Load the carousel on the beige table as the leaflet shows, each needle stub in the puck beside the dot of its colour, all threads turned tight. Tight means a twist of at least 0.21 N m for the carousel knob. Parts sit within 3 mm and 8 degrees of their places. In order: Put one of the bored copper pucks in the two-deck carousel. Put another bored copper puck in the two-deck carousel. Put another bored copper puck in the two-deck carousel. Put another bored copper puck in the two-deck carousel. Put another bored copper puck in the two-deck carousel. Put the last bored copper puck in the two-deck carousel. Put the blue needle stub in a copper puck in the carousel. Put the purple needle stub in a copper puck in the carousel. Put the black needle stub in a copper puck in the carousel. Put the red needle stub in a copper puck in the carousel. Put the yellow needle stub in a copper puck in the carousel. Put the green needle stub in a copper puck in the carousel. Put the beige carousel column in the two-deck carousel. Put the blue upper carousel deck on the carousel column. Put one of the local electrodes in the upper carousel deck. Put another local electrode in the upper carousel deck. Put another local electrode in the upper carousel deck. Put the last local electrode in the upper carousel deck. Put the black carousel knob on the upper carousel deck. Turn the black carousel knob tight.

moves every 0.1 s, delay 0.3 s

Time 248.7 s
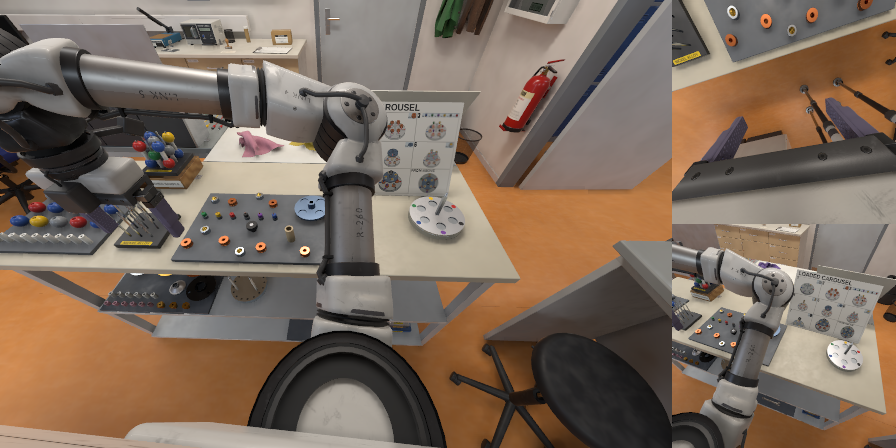C549 R418575316500600500600500492110e504539335

hold
B501503500
B505511500
B509521500
B511528500
B511528500
B508521500
B504510500
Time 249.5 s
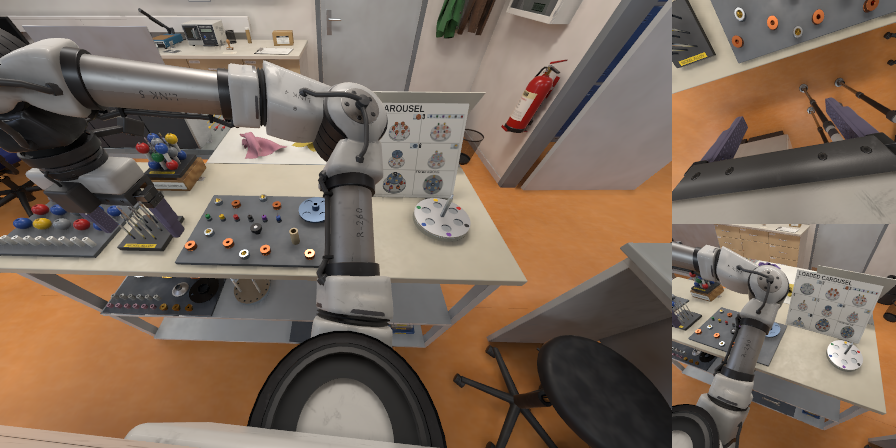C548 R416573312500600500600500493110e502537331

hold
hold
hold
hold
hold
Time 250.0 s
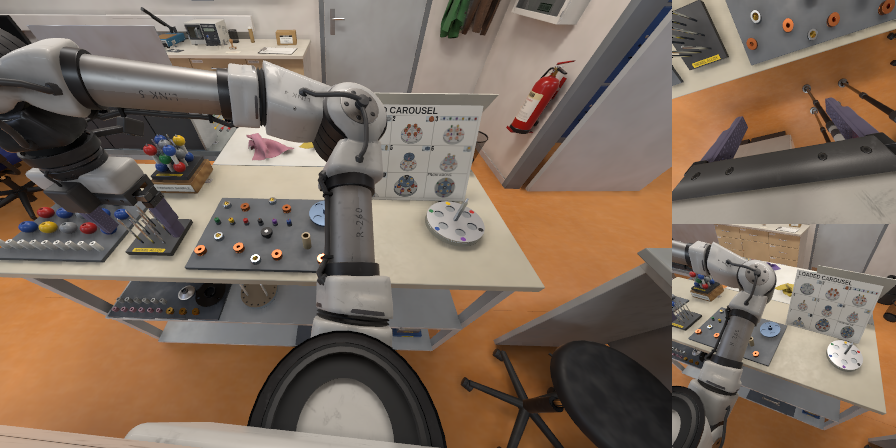C549 R421577307500600500600500492110e506541326

hold
R505503501500502500460
R511506503500503500460
R521512507500505500460
R531518510500506500500
R540523512500506500500
